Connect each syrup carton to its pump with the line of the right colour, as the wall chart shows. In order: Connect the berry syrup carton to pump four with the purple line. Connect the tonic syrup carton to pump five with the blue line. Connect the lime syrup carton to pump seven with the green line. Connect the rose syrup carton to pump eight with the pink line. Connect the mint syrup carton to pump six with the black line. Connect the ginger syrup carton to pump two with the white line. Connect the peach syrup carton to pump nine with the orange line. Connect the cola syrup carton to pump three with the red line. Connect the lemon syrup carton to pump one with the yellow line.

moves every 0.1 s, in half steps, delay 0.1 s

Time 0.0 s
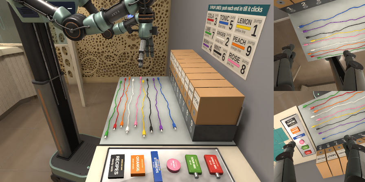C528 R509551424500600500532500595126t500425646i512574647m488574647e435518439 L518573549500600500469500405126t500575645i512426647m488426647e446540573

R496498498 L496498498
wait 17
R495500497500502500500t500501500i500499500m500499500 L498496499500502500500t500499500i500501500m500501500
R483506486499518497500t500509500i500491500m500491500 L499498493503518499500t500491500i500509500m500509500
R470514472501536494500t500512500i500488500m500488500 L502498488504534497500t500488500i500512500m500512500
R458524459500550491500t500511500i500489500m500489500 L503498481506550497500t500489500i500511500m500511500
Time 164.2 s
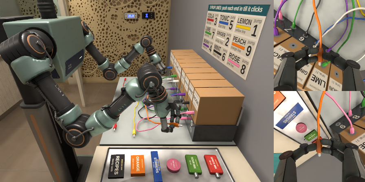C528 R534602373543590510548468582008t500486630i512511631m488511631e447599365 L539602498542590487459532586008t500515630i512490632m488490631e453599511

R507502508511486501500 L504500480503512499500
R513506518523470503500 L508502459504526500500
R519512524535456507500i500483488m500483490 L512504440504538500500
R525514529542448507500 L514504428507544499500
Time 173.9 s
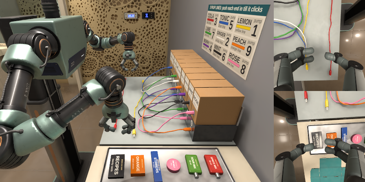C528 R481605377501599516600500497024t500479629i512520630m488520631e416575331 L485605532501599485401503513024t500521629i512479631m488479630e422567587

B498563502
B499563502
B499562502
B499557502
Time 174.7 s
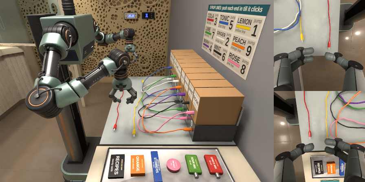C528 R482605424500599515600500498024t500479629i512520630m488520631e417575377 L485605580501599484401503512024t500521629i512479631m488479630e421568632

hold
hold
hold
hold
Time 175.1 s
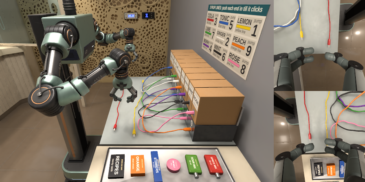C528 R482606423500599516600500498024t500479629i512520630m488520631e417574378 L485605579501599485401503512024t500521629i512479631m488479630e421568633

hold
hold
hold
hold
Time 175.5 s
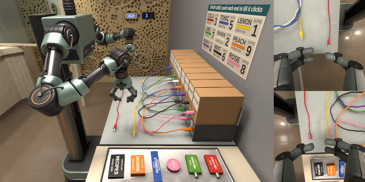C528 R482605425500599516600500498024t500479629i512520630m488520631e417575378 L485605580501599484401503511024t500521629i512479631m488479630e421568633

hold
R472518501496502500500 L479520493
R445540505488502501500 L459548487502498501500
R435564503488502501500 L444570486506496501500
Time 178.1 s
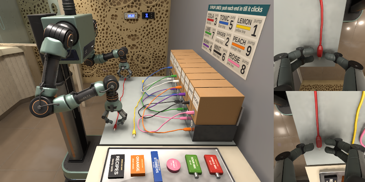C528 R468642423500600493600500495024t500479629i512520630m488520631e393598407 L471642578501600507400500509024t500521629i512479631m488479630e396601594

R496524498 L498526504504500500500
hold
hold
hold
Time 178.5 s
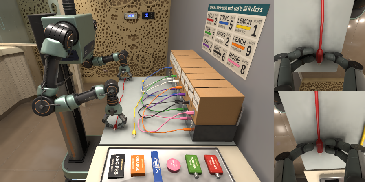C528 R467646423500600490600500496024t500479629i512520630m488520631e390601414 L471647578501599510400500509024t500521629i512479631m488479630e394603587

Rt500506500i500495500m500495500 Lt500496500i500505500m500505500
hold
Ri500495500m500495500 Li500505500m500505500
Rt500503500i500495500m500495500 Lt500497500i500505500m500505500
Rt500502500i500495500m500495500 Li500505500m500505500
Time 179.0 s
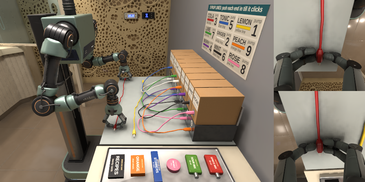C528 R467646423500600490600500496015t500484629i512516631m488516631e390601414 L471647578501599510400500509017t500518629i512484631m488484630e394603587

Rt500503500i500495500m500495500 Lt500497500i500505500m500505500
Rt500499499i500499499m500499499 Lt500502500i500505500m500499500
Rt500502497i500498498m500498498 Lt500499499i500501499m500501499
R498500499 Lt500496498i500502498m500503498
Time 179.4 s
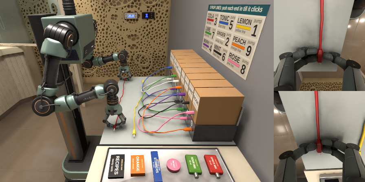C528 R467646423500600490600500496011t500484630i512513631m488513631e390601414 L471646578501599510400500509012t500517630i512488631m488487631e394603587

Rt500504498i500498499m500498499 Lt500494497i500502497m500504498
Ri500498500 Lt500496498i500502498m500503499
Ri500497499m500497499 Lt500497499i500503499
R500496500t500504499 L497496501
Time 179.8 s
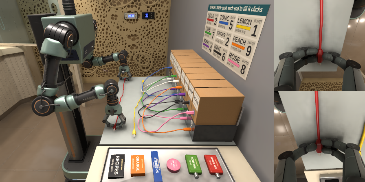C528 R467646423500600490600500496010t500485629i512512630m488513630e390601413 L471647578501599510400500509011t500516629i512488630m488488630e394603587

R500490500i500496499m500496499 L497488501
R500480500t500505498m500495498 L500480500498500499500m500503499
R500472500504500500500t500506497i500495498 L500472500496500500500t500497499i500503499m500503499
R500468500509500500500 L499468502491500500500t500496498m500504499
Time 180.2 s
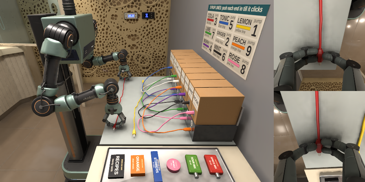C528 R467644423500600491600500496009t500486629i512512631m488512630e392600410 L471644578501600510400500509009t500515629i512489630m488488630e395603590

R499464497512500499500 L501466503487500500500t500495498i500504499
R498472499512500499500 L499472502488500501500i500504498m500505498
R498486499 Lt500494497i500505498
L498496499497500501500t500493497i500506497m500506497
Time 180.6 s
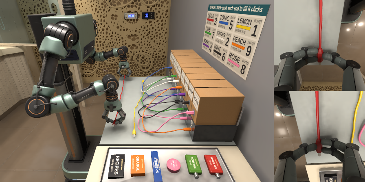C528 R468638423500600497600500496009t500486629i512512631m488512630e393594399 L471638579501600503400501509009t500515629i512489631m488489631e397598602

hold
L499498502
hold
hold
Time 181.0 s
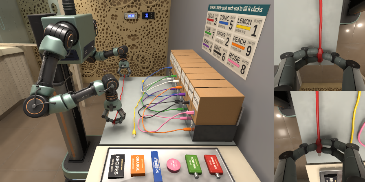C528 R468638423500600498600500496009t500486629i512512631m488512630e394592397 L471638578501600502400500509009t500515630i512489631m488489631e398597603

R518474501504500497500 L521474500497498494500
R540448501507500495500t500511494i500490495m500490495 L543446500493496487500t500490494i500508495m500509495
R559428500509498491500t500512493i500490494 L563426502491494484500
R572418502511494488500i500489494m500489495 L575418500490496481500t500489493i500509495m500510495
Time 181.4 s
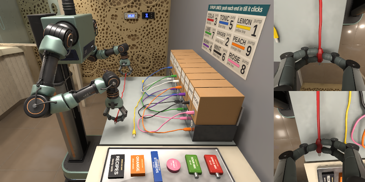C528 R472632423502600501600498496009t500486629i512512631m488512630e399591393 L475632578505600500400505508009t500515630i512489631m488489631e402594609

R582422508512484482500t500513492m500489494 L585422494495510479500i500510495
R590434514511472476500m500488494 L590432485501524478500
R592450520498460470500t500514491i500488493 L592450477504536472500
R592462527483454464500 L592462472507546470500t500487492i500511494m500511494
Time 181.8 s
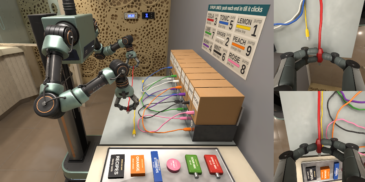C528 R489616424514599510599485507008t500486630i512511631m488512631e414588389 L494616577519598495403520514008t500514630i512489631m488489631e418594610

R589470529472454462500t500515490i500487492m500487493 L589472473515548472500
R581474530466456466500 L582474474526544477500i500511493m500512493
R577476526464458469500 L578474474535542482500
R584474525462456477500t500516489i500486491m500486492 L585472469537546490500t500486491i500512493m500513493
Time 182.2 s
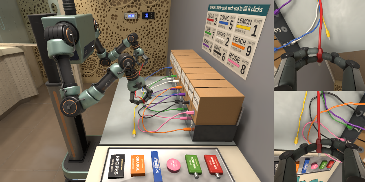C528 R512609431538592501582466547008t500486630i512511631m488511631e429604421 L516609570537593496421534551008t500514630i512490631m488489631e435604582

R598470528461448488500 L599468464536554497500
R599470531466448500500 L597470468530554498500t500485490i500513492m500513492
R583474527475456509500t500517488m500485491 L579476475525546495500
R548480517486472509500 L547484484516528495500t500484489i500513491m500514491
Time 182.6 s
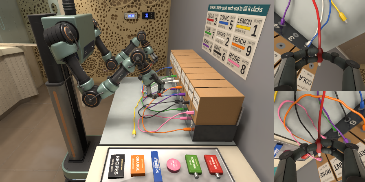C528 R532603436544590494557477579008t500486630i512511631m488511631e448601441 L536603564540591503448520583008t500514630i512490631m488489631e452600562

R515488506t500518487i500485490 L514490494
R498496499498496499500 L496494498501502498500
R496498500 Lt500483488i500515491m500515491
Rt500519486i500484489m500484490 L499498502
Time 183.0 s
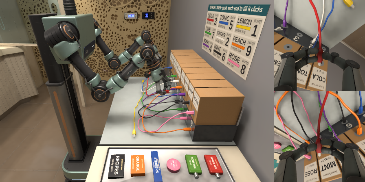C528 R536602437542591494549483585008t500486630i512511631m488511631e451599442 L540602562542591504455517588008t500514630i512490631m488489631e454599561

Lt500482487i500515490m500516490
hold
Lt500481486i500516489
B500504500
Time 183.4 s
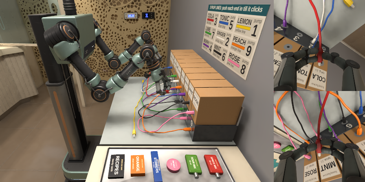C528 R537602438542591494549483585008t500486630i512511631m488511631e451599442 L541602562542591504455517588008t500514630i512490631m488489631e454599561

Lt500480485i500517488m500517489 B500514500
B500527500
B500540499
L497502514498500499500 B500550499
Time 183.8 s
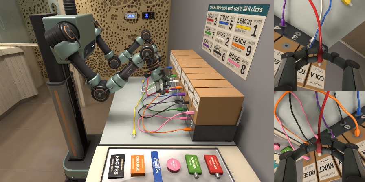C528 R537602444542591495549482585008t500486630i512511631m488511631e451599453 L541601568542591505455516588008t500514630i512490631m488489631e454599571

B500558499
L497498501 B500563499
B500563499
B500562499
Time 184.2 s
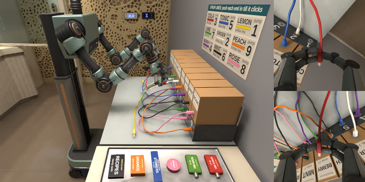C528 R537602470542590494550482585008t500486630i512511631m488511631e451599478 L541602594543590504456517588008t500514630i512490631m488489631e455599597

B500555499
B500548499
B500536500
B500524500
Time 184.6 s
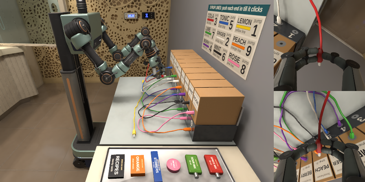C528 R538601493542590493550483585008t500486630i512511631m488511631e451599499 L542602618543590503456517588008t500514630i512490631m488489631e455599618

B500511500
hold
hold
hold
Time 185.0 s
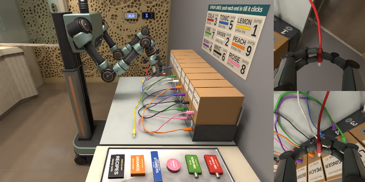C528 R538602497542590494550483585008t500486630i512511631m488511631e452599501 L542602621543590504456517588008t500514630i512490631m488489631e456599620

hold
hold
hold
hold
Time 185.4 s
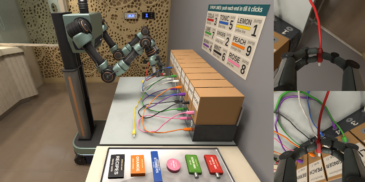C528 R538602497542590494550483585008t500486630i512511631m488511631e452599501 L542602621543590504456517588008t500514630i512490631m488489631e455599620

hold
R504500530510486503500 L503500470492514502500
R512502563518470505500 L507502436483530507500
R520504590525458509500 L513502407475542509500
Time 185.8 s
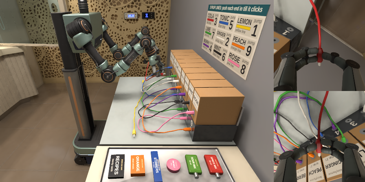C528 R538602499542591498547481586008t500486630i512511631m488511631e452599502 L542602619542591500459519589008t500514630i512490631m488489631e456599620

R525506606530450512500 L518504391469550511500
R525506609533448511500 L518506387468554512500
R524512608533448511500 L519508388470554513500
R521530591523458512500 L522512405480544512500
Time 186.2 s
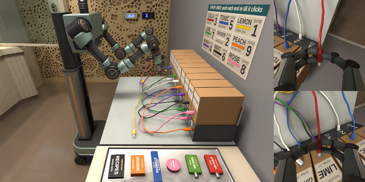C528 R543604521530591529518465592008t500486630i512511631m488511631e459594506 L546603596529591470489535593008t500514630i512490631m488489631e462594616

R521554570511468513500 L523518428493532512500
R518582542498480512500 L524526456509518512500
R517602518485492510500 L523530478521508511500
R516602504476498507500 L520526493525502509500
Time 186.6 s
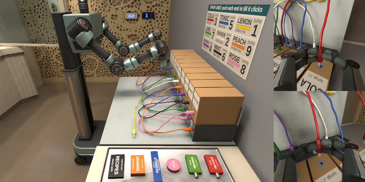C528 R548615536512590542499457590008t500486630i512511631m488511631e465589511 L551608580511591460508540592008t500514630i512490631m488489631e471586609

R514592503469500506500 L514518496520500504500
R515566501470500502500 L507508499512500502500
R512544502475500500500 L501502503
R508522502484502500500
